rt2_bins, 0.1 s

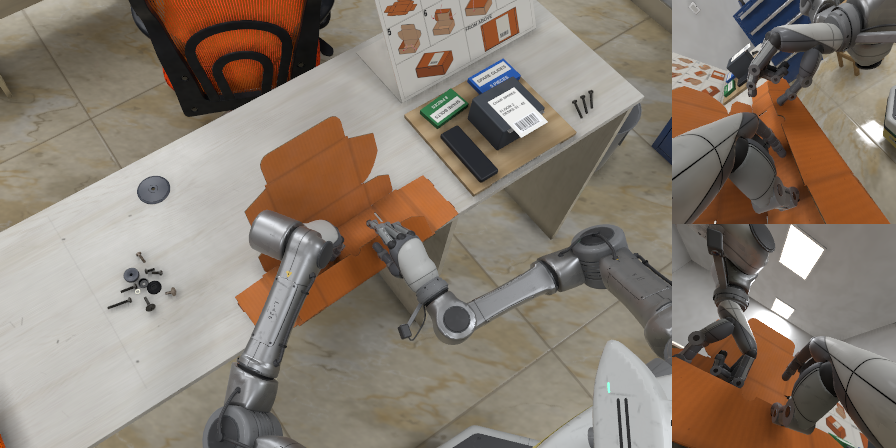R 619 -8 70, 87 10 -49, 49 -6 87, 21, tips 15 27 132, 16 83 136, 7 47 80, -11 44 72. L 645 105 22, -1 12 -99, -15 98 12, 30, tips 13 -18 134, 16 -81 135, 7 -47 81, -11 -44 72. Base. Camera 120 372 1302, 41 -24 -88, -52 -86 -1

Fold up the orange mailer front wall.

0 128 128 126 128 128 128 187 128 126 128 128 128 128 128 128 128 128 128 128 128 128 128 128 128 128 157 128 128 128 128 128 128 128 128 128 128 128 128 128 128 128
